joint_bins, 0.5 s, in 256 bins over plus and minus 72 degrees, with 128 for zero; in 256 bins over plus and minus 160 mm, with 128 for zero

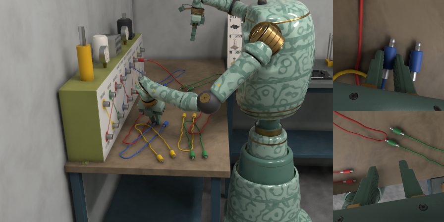R joints 94 77 -67 131 139 -124 97, 372 -324 1115, 17 1 -98, 2 -100 -1, 34. L joints 48 22 -41 74 99 -110 -41, 511 131 839, -11 -40 -91, -96 29 -1, 16. Torso joints 348. Base. Camera 240 1773 1586, 12 -91 -39, -99 -12 -3

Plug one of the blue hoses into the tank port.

128 128 128 128 128 128 128 78 139 138 125 143 147 116 154 0 128 128 128 128
